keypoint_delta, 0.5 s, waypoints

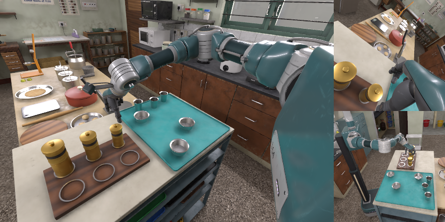R -196 370 516, 0 100 0, -64 0 77, 70, tips 15 -1 125, 19 97 127, 4 70 119, -10 40 66, -21 39 60. Base. Camera 559, 3 56 83, 100 -5 0

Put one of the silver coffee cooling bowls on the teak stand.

R500500500517500480483500520t500489497i504509498m502537506r500500500l500500500 B500500500
